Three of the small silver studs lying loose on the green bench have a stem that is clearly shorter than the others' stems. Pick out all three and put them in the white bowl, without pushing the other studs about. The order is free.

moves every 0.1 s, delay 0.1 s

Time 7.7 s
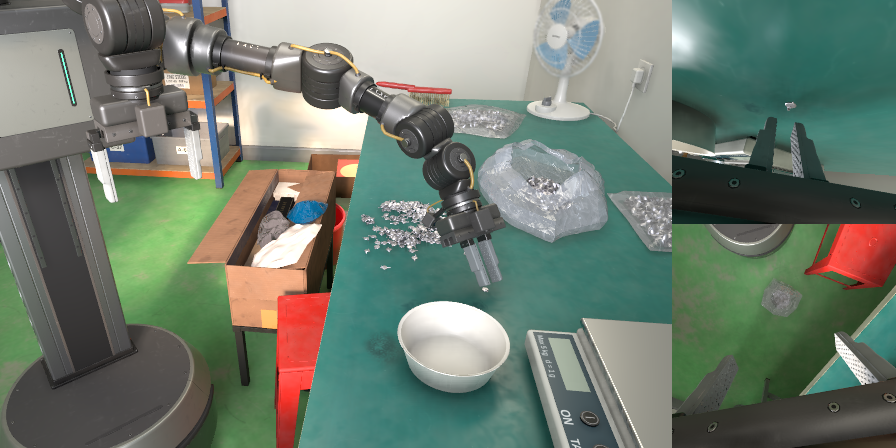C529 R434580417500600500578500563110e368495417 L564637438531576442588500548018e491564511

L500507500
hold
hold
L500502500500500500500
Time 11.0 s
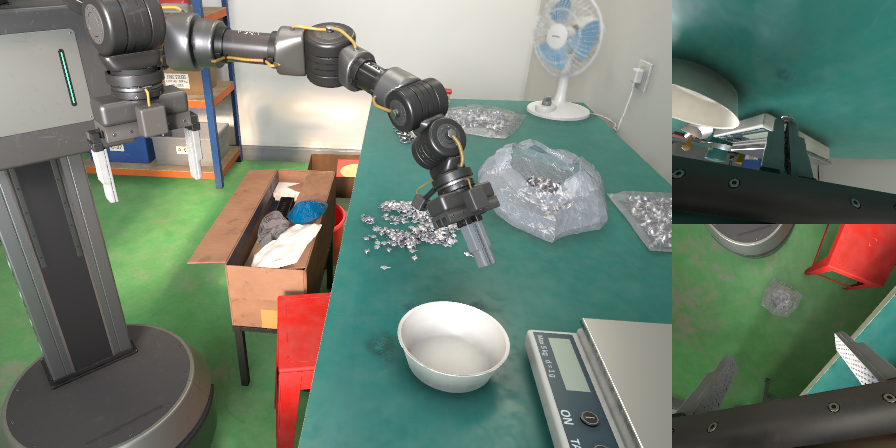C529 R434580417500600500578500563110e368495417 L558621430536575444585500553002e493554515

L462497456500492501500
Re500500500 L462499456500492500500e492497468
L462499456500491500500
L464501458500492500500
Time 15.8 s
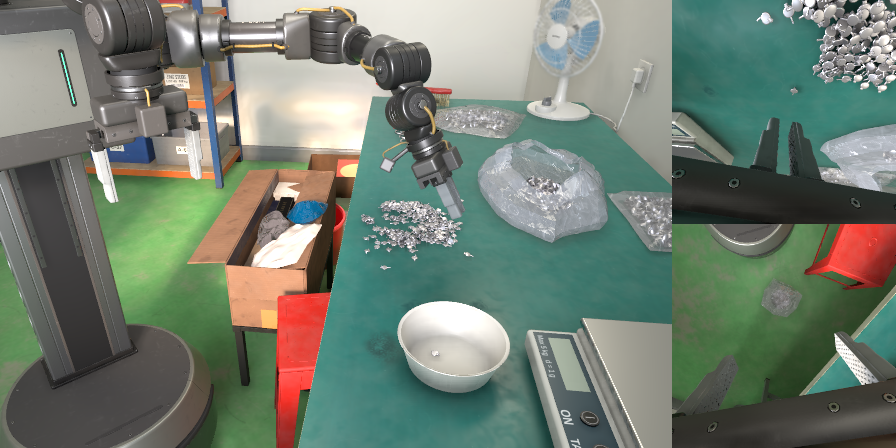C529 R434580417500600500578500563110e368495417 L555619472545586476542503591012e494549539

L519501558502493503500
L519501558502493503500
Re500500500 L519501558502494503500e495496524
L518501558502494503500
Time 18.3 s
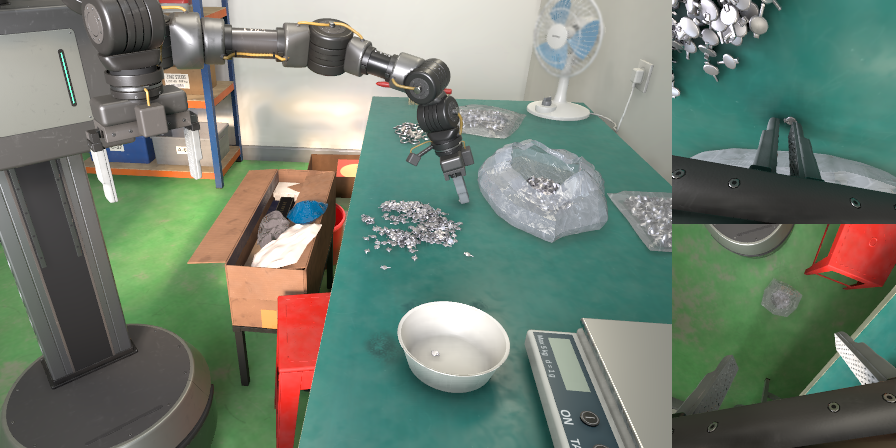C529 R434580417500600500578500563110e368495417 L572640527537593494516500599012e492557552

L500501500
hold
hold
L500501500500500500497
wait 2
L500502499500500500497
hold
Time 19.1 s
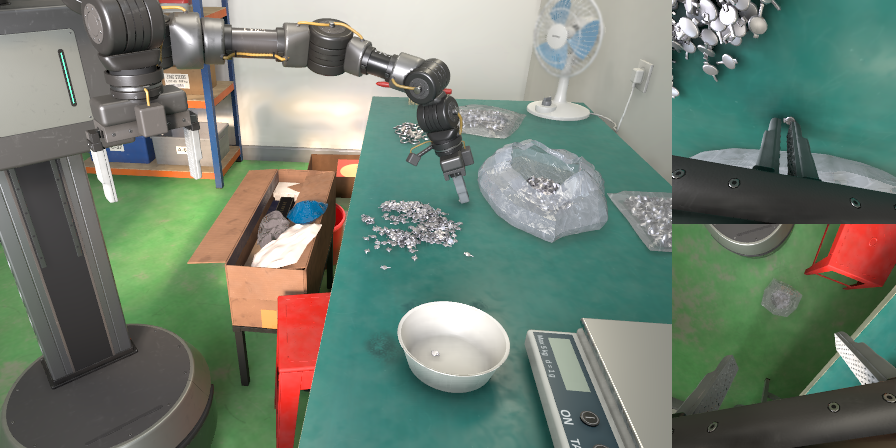C529 R434580417500600500578500563110e368495417 L572640527537593494516500599009e492557552

hold
L500497499
L499489499
L500482500
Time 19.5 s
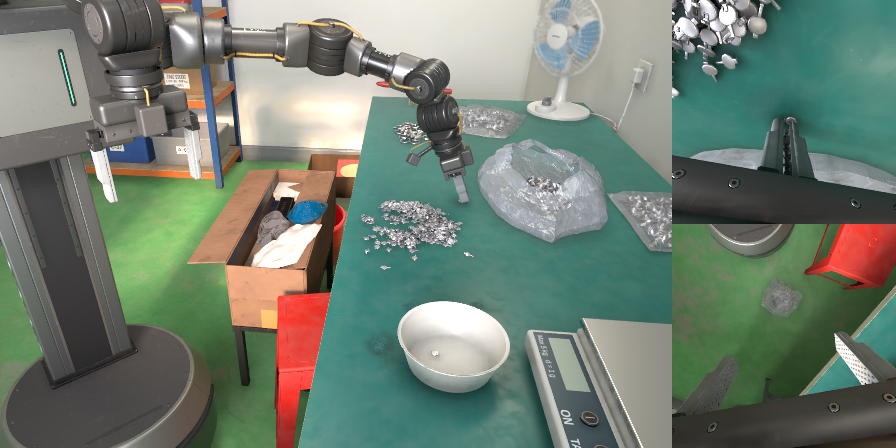C529 R434580417500600500578500563110e368495417 L572640527537593495516499599004e492557552

L500479500
L499484500
hold
L500498500
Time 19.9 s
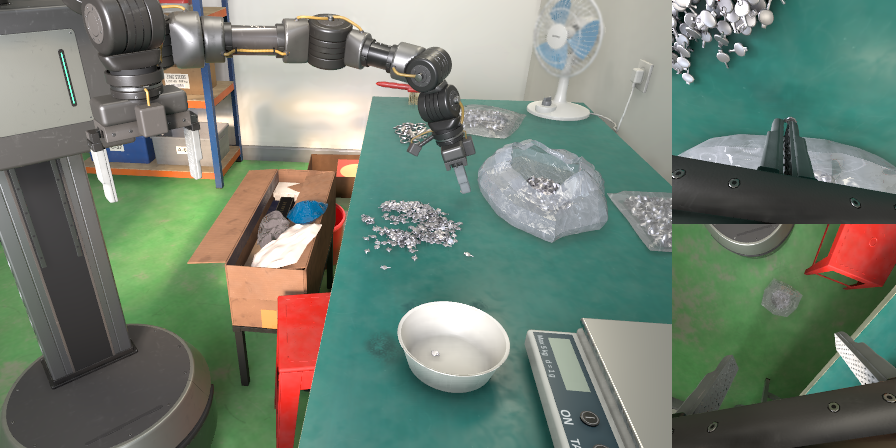C529 R434580417500600500578500563110e368495417 L572633527537593494516500599004e491554554

hold
hold
hold
hold
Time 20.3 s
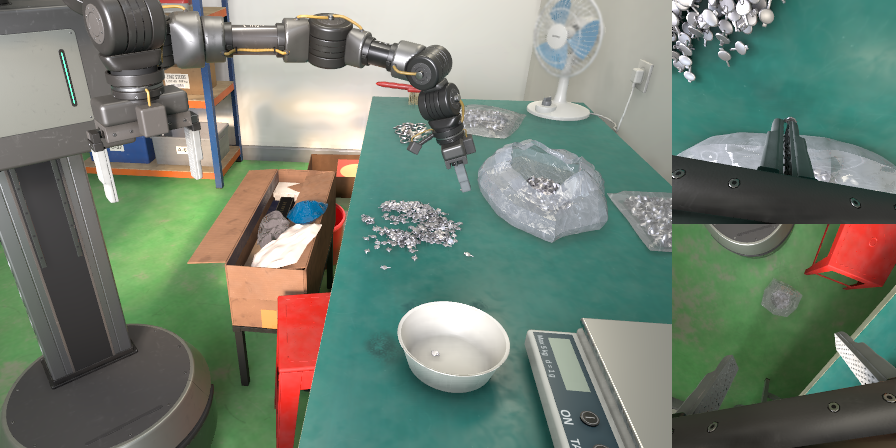C529 R434580417500600500578500563110e368495417 L572633527537593494516500599004e491554554

hold
hold
L499499500
hold
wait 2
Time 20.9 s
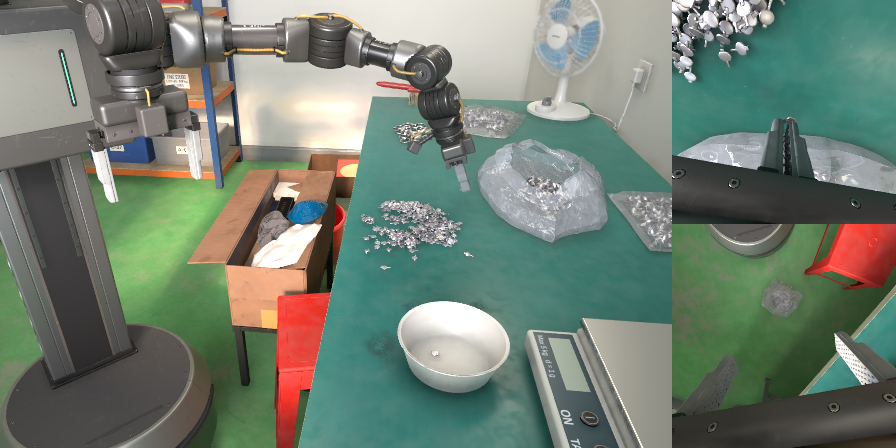C529 R434580417500600500578500563110e368495417 L572633527537593494516500599004e491554554

L499487493499503499500e500491504
L497474485498505497500
L492465470498508496500
L487468459498509495500
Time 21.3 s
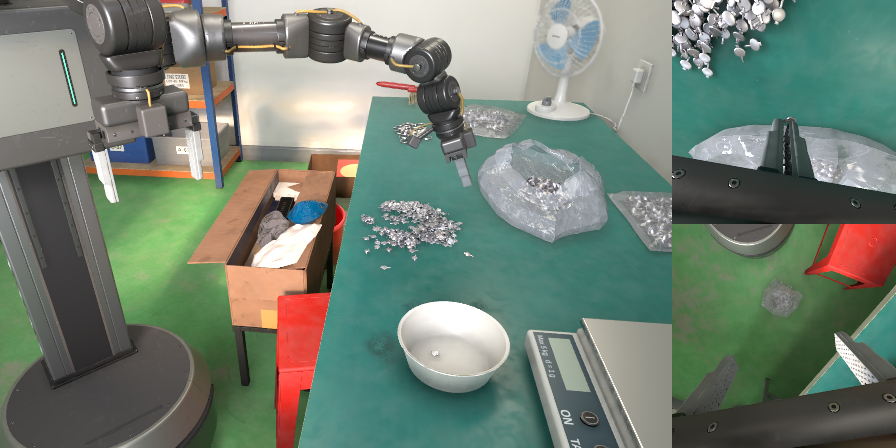C529 R434580417500600500578500563110e368495417 L571627524539592491520501598004e491551556

L485478446498509496500
L484490441498507496500
L483498437498506497500
L483500439498506496500
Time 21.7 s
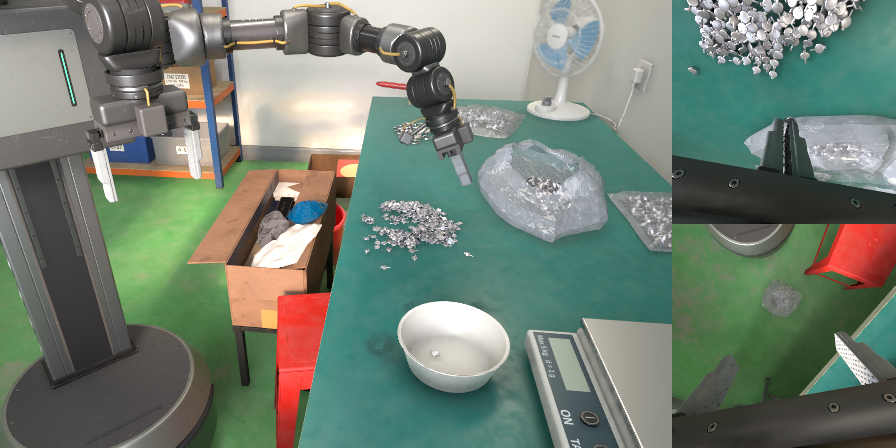C529 R434580417500600500578500563110e368495417 L566619503543589485530502595004e491549555

L482499439498507496500e506499474
L482499439498507496500e505497471
L482499438498507497500
L483499439498506497500
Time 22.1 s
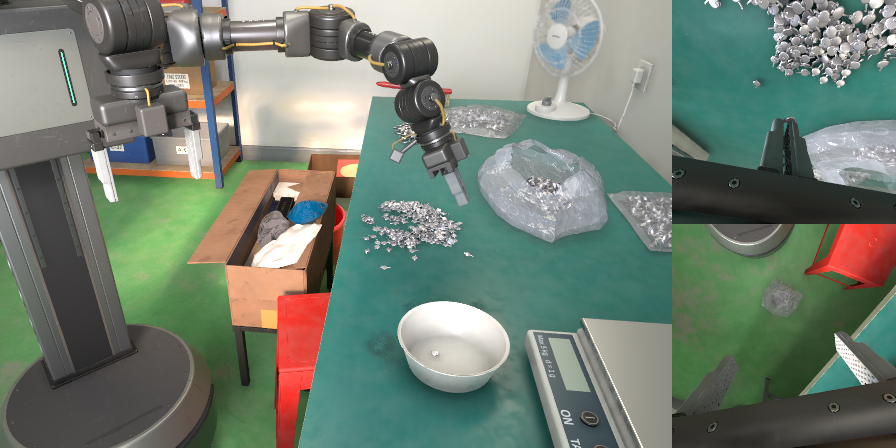C529 R434580417500600500578500563110e368495417 L559619480545587479538502592004e493549545

L483499439498506497500
L482499439498506496500
L482499439498507496500
L482499439498507496500
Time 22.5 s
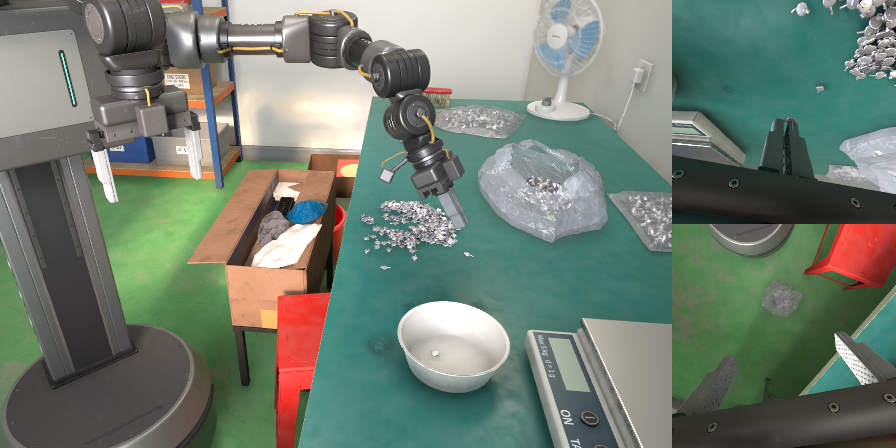C529 R434580417500600500578500563110e368495417 L553619457547584473546502589004e494549531

L483499438498507496500e497500456
L483498439498506496500
L482498439498506496500
L482499440498506497500
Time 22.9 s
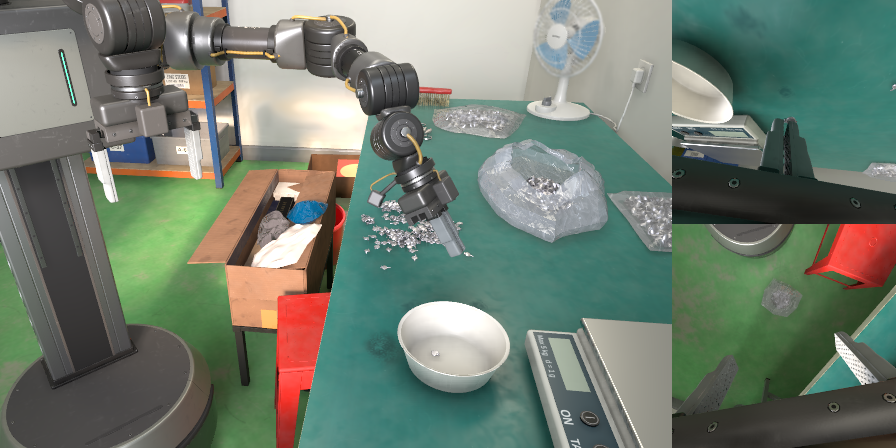C529 R434580417500600500578500563110e368495417 L547619433549581467554502584004e493550515

L482499438498507497500
L483500440498507497500
L486507444498506496500
L490516450498505496500
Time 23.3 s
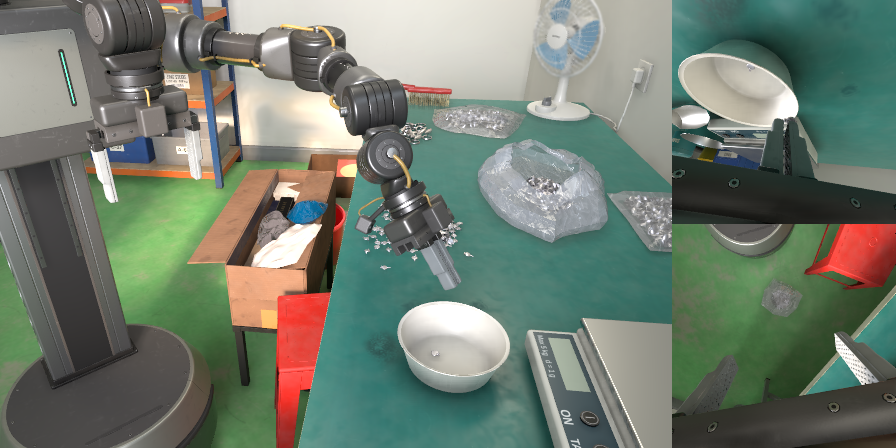C529 R434580417500600500578500563110e368495417 L540619410549578461561502579004e488552497

L498529465499504497500e479519462
L505536479499504498500
L509537490
L508531494499502498500
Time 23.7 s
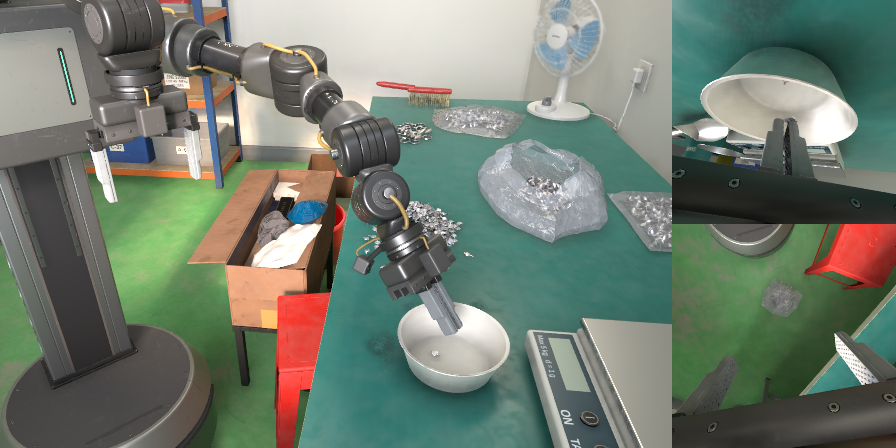C529 R434580417500600500578500563110e368495417 L540630397549576457565500576004e480559481

L505518497
hold
hold
L500500501
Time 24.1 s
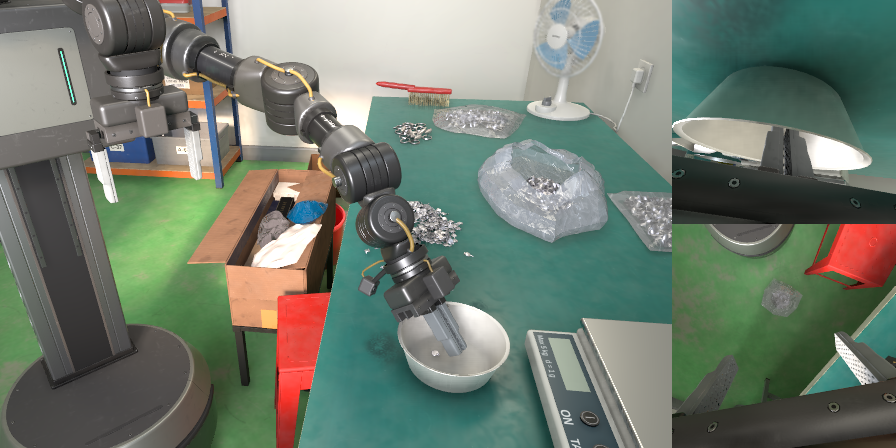C529 R434580417500600500578500563110e368495417 L542636396550575456566500575004e477565477

hold
L500500500500500500513
hold
hold
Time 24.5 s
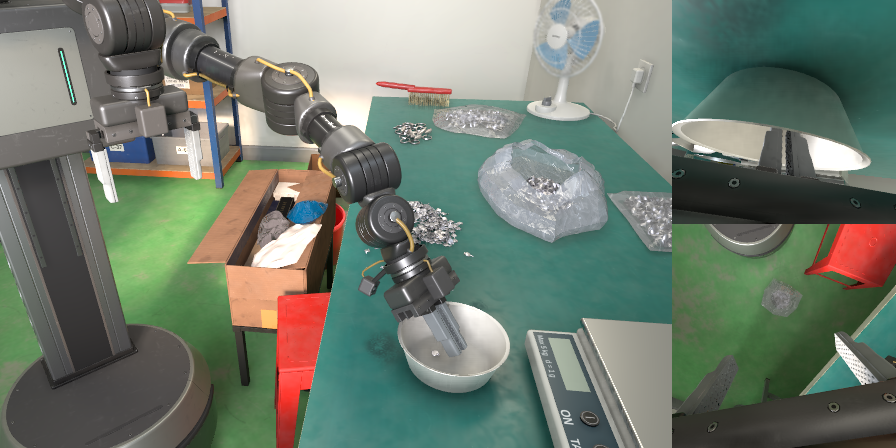C529 R434580417500600500578500563110e368495417 L542636396550575456566500575017e477565477

hold
hold
hold
L496487503502500502500
L493473507504501504500
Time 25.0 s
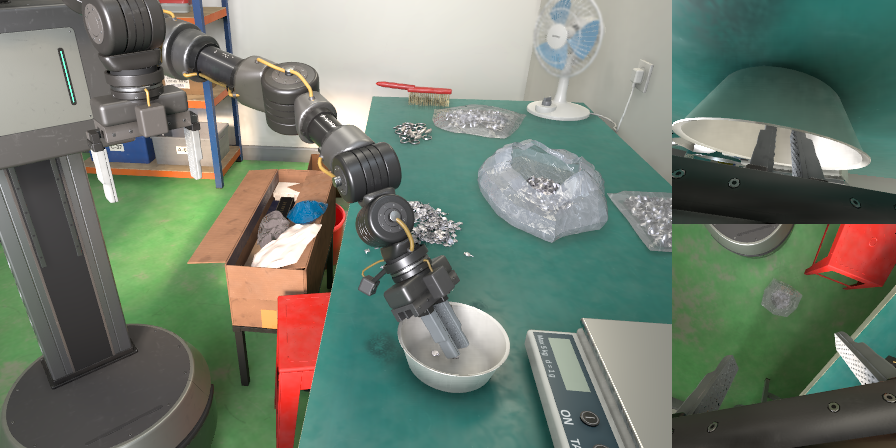C529 R434580417500600500578500563110e368495416 L542636396550575456566500575017e477565477

L490458513506501506500
L488455523508501508493
Re500501500 L490464538510502509500e516464523
L495480552511502511500e517471531
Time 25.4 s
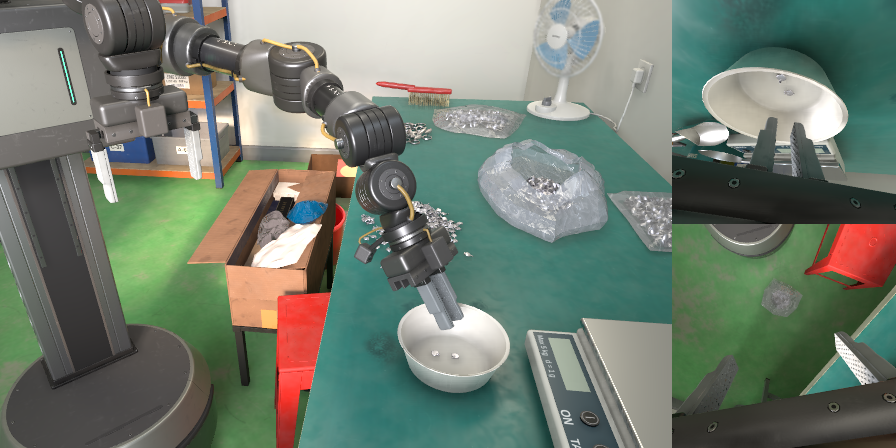C529 R434580417500600500578500563110e368495416 L538624400544581461567499574017e481555481

L499495562512502512500
L501501565512502512500
L500503565512502512500
L500502565512502512500
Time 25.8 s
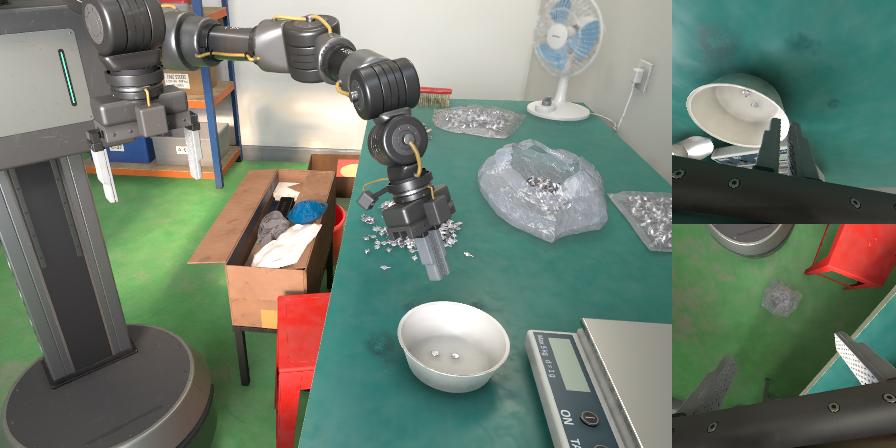C529 R434580417500600500578500563110e368495417 L537619421531591472569498572009e487547494

L500502564512502512500
L500503565512503512500e506487522
L500502565512503511500e504482518
L500502566512502511500e503482517
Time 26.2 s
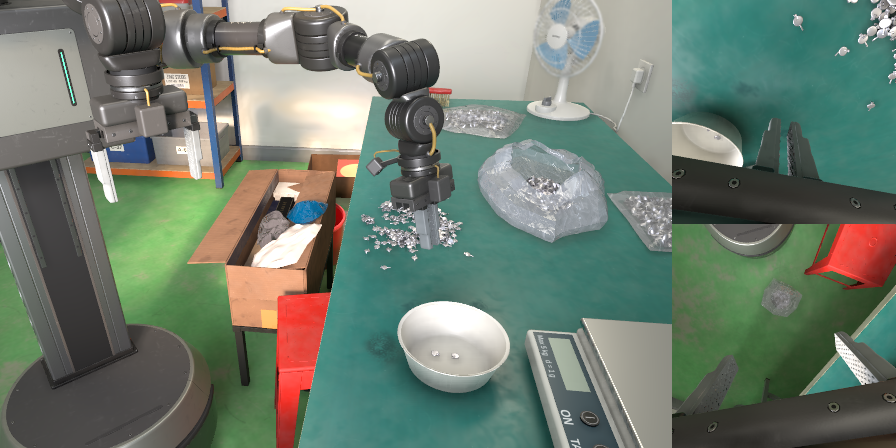C529 R434580417500600500578500563110e368495417 L537620448514598487572499569009e491541506

L500501565512502511500e502488513
L500501565512502511500e501492507
L501501564512502511500e500495503
L501502563512502511500e500500500
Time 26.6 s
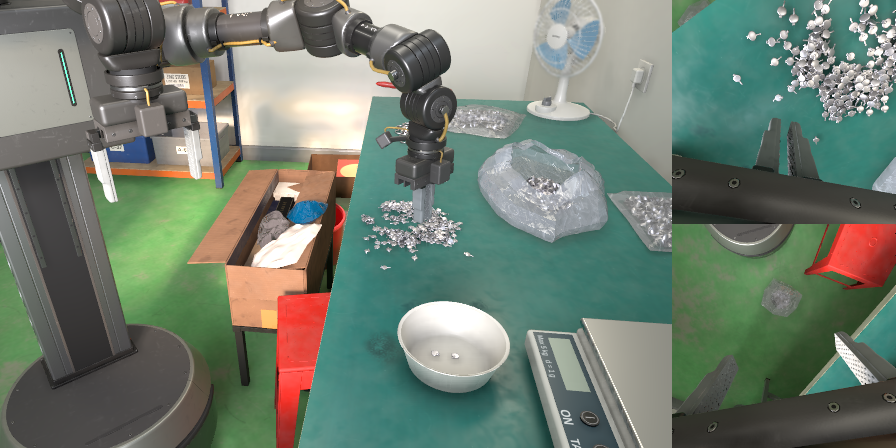C529 R434580417500600500578500563110e368495417 L537620470502600500574499567009e491538510

L500512555510501510500e500510495
L500522543508501508500
L500529525
L500528510
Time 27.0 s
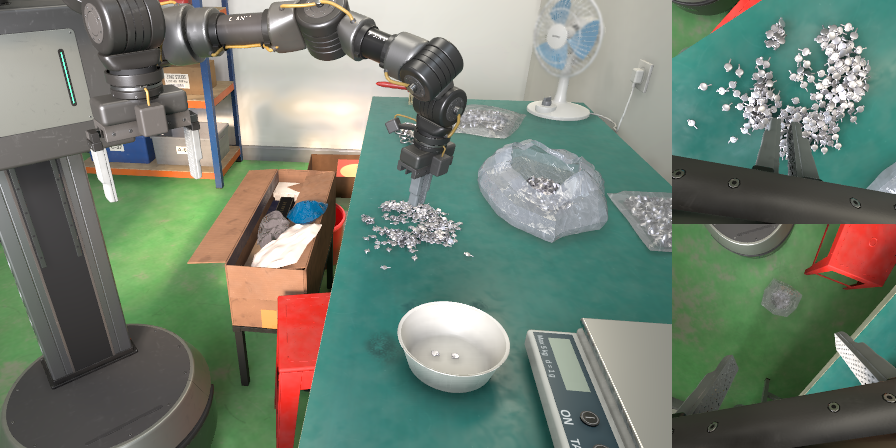C529 R434580417500600500578500563110e368495417 L537624492488598513575500566009e492541509

L499519501
hold
hold
hold
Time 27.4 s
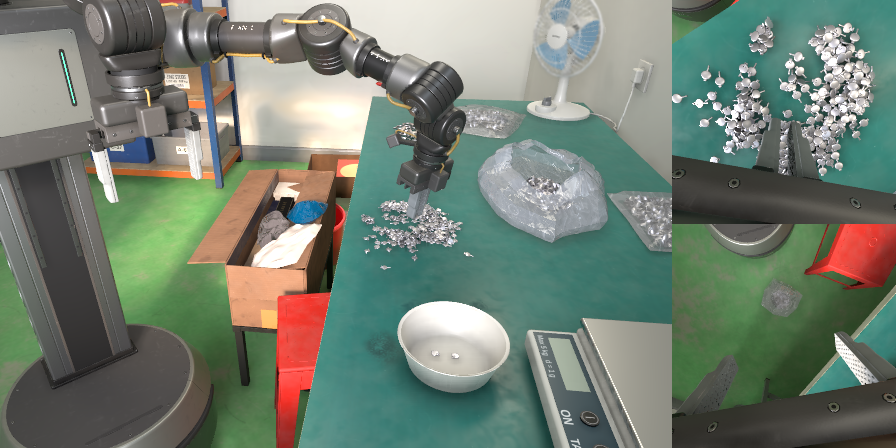C529 R434580417500600500578500563110e368495417 L537632494487598515576500565009e492546509

hold
L495504506
L490508512
L490513512
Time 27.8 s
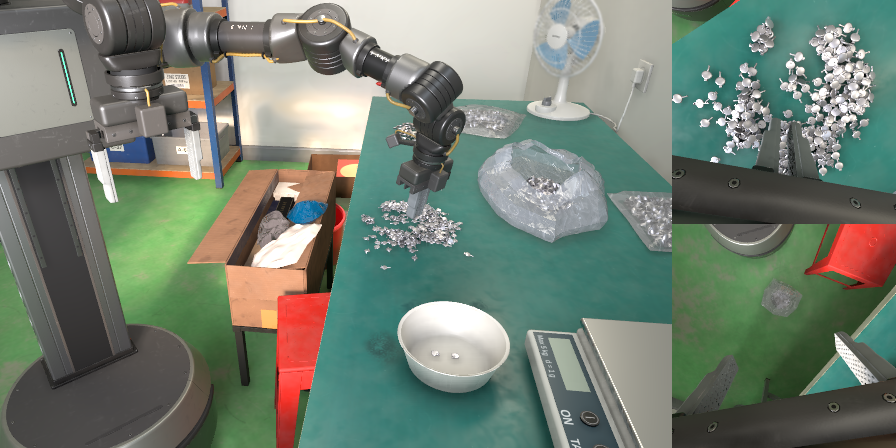C529 R434580416500600500578500563110e368495417 L536633495487598515576500565009e493545514

L495514506
L498511501
hold
hold
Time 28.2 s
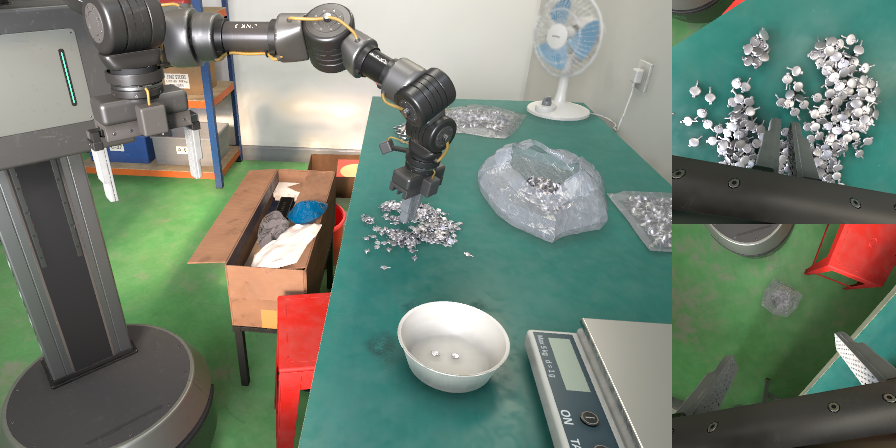C529 R434580417500600500578500563110e368495417 L534637498487598515576500565009e493547517

hold
hold
hold
L500503500
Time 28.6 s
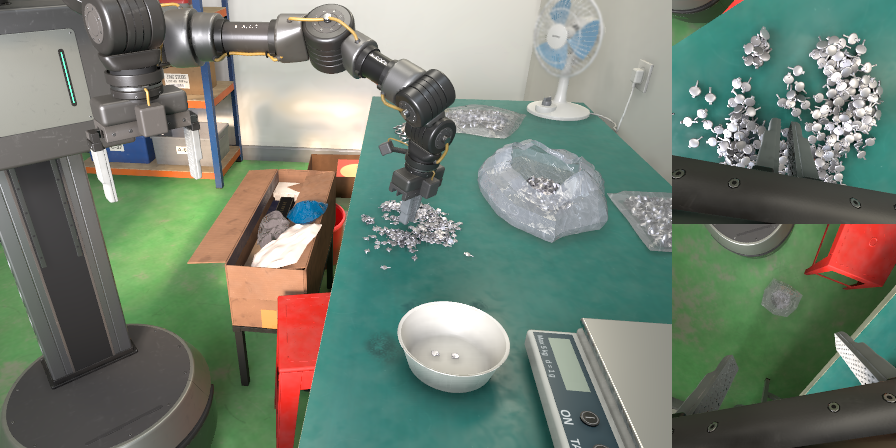C529 R434580417500600500578500563110e368495417 L534638498487598515576500565009e493547517

L500506500
L500508500
L500508500
hold
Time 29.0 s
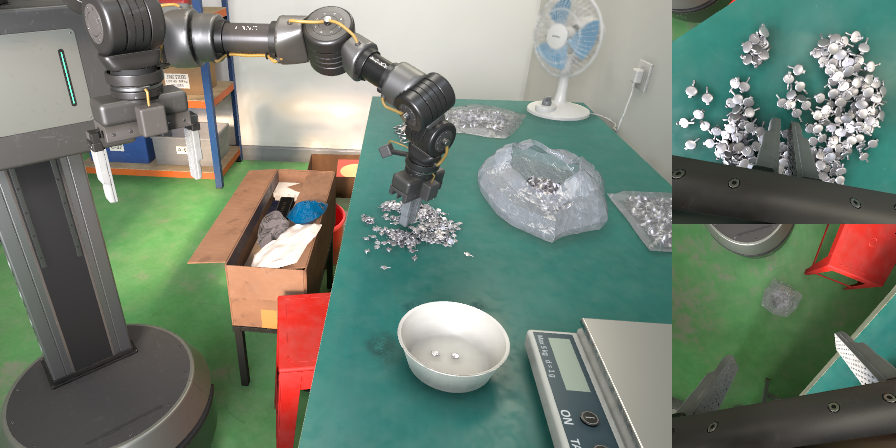C529 R434580417500600500578500563110e368495417 L534639497487598515576500565009e493548516

L500502500
hold
hold
L500501500501500500497
hold
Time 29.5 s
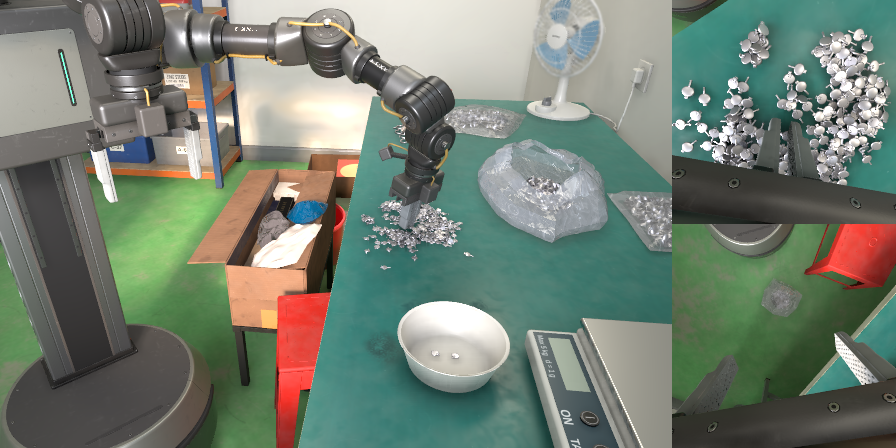C529 R434580417500600500578500563110e368495417 L534640498487598515576500565009e493549516

hold
hold
hold
L500501500499500500497
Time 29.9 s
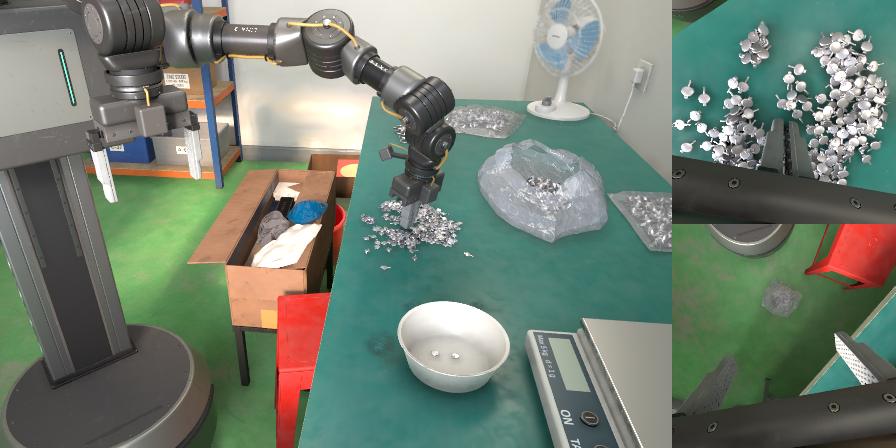C529 R434580417500600500578500563110e368495417 L534640498487598515576499565004e493549515

hold
hold
L500497500500500500508
L500491500
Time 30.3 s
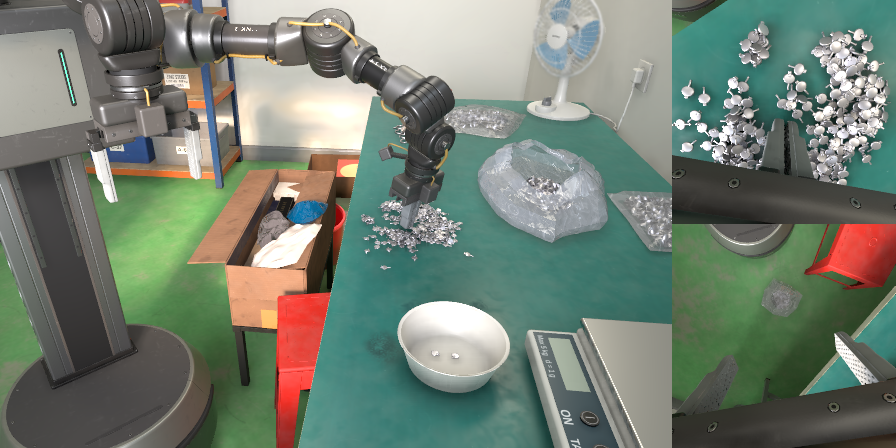C529 R434580417500600500578500563110e368495417 L534640497488598515576500565003e493549516

L500484500
L499480500
L499483500
L499490500
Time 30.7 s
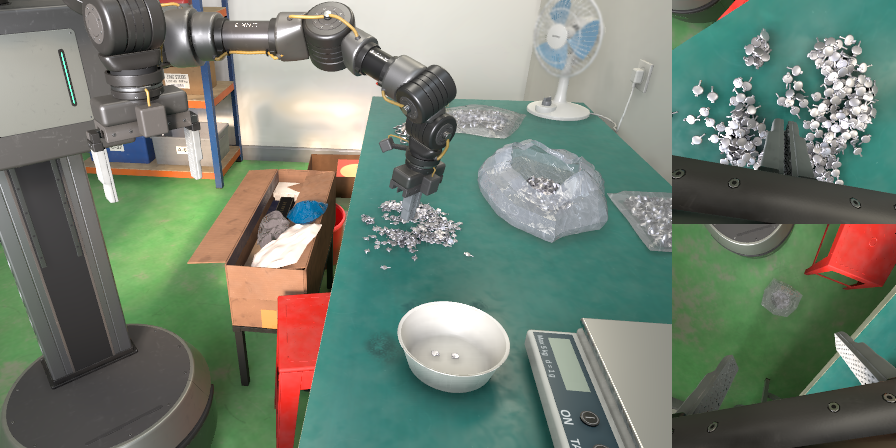C529 R434580417500600500578500563110e368495417 L534635497488598515576500565003e493546517

hold
hold
hold
L500488494498500498500
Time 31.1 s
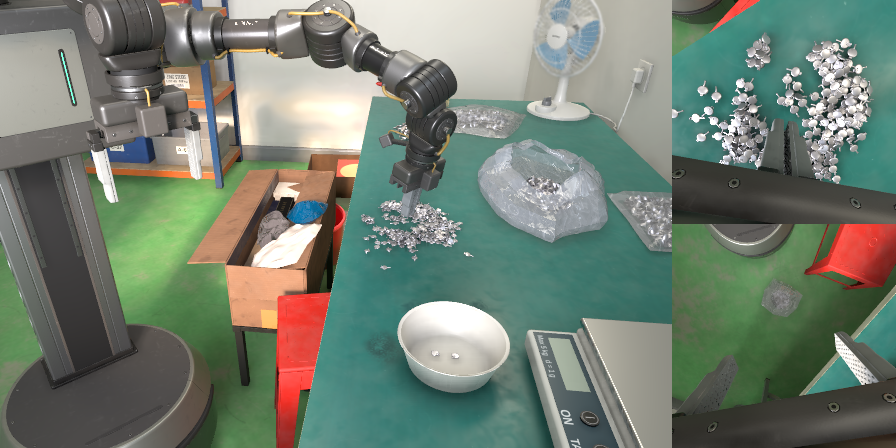C529 R434580417500600500578500563110e368495417 L534633498487598515576500565003e493545518

L500476485495500496500
L500466471492501493500
L498468460490500492500e498476513
L497477448489500491500e498483502
